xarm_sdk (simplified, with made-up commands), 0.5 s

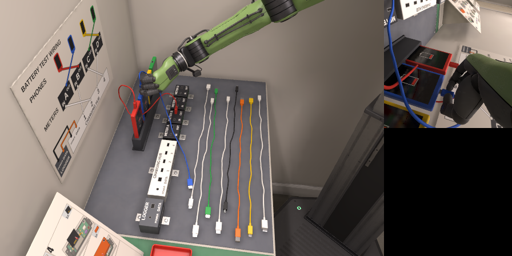R 414 -671 170, 57 -71 -40, 79 61 4, 2, tips 17 34 107, 19 57 109, 7 45 62, -10 43 56. Base. Camera 840 26 824, -47 -50 -73, -73 69 0
arm.set_servo_cartesian([413.8, -671.4, 170.3, 174.6, 66.3, 122.9])
arm.set_gripper_position(14)
arm.move_thumb(17.1, 34.4, 106.6)
arm.move_index(18.8, 56.9, 109.2)
arm.move_middle(6.7, 45.0, 62.3)
arm.move_ring(-9.9, 43.2, 55.9)
base.move(0.0, 0.0, 0.0)

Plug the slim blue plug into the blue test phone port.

arm.set_servo_cartesian([409.6, -670.2, 164.1, 175.1, 66.0, 123.1])
arm.set_gripper_position(0)
arm.move_thumb(21.5, 55.2, 93.7)
arm.move_index(22.6, 36.8, 94.5)
arm.move_middle(6.7, 45.2, 63.0)
arm.move_ring(-9.9, 43.3, 55.8)
base.move(0.2, 0.0, 0.0)
